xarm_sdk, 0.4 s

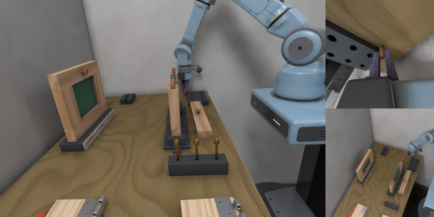R 454 -272 40, 0 0 -100, 72 -69 0, 11. Base. Camera 487 703 328, 10 -92 -37, -99 -7 -9
arm.set_servo_cartesian([454.4, -272.2, 40.0, 180.0, 0.2, 46.1])
arm.set_gripper_position(130)
base.move(0.0, 0.0, 0.0)

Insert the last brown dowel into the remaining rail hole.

arm.set_servo_cartesian([455.8, -264.4, 80.6, 180.0, 0.2, 44.1])
arm.set_gripper_position(0)
base.move(0.0, -0.1, 0.0)
